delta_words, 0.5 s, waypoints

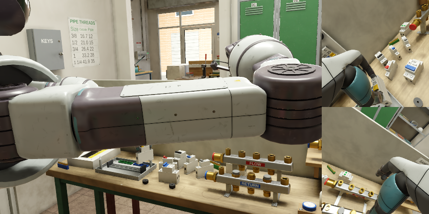R 308 238 1017, 1 100 0, 64 0 77, 119, tips 21 -14 152, 30 130 154, 6 130 155. L -96 407 1242, 0 100 -1, -78 0 -63, 22, tips 22 -30 153, 23 -89 154, 9 -56 78. Base. Camera 1421, -1 19 98, 100 5 0

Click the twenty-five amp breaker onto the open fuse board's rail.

R left 1 tipaway 0t500500500i500500500m500500500 L left 27 down 19 away 23 ccw 19 close 16t502478494i502522494m500500501 B500500500
